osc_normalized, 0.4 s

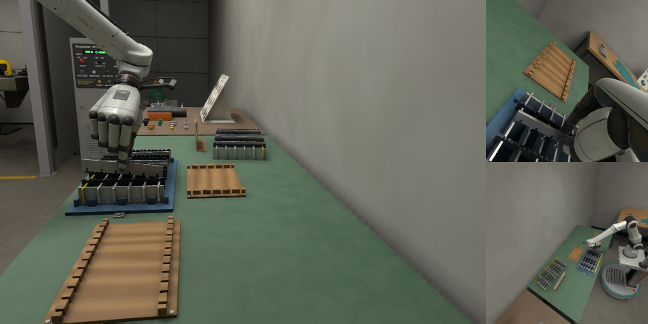R 499 60 96, -12 -2 -99, -29 -96 5, 0, tips 21 57 176, 24 76 178, 9 64 89, -14 60 80, -31 60 72. Base. Camera 482 -863 344, 33 91 -26, 94 -34 2

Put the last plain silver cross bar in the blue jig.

[0.007, 0.038, -0.032, 0.000, 0.000, 0.000, 1.00, 0.000, 0.000, 0.000, 0.000, 0.000, 0.000, 0.000, 0.000, 0.000, 0.000, 0.000, 0.000, 0.000, 0.000, 0.000, 0.000, 0.000, 0.000]
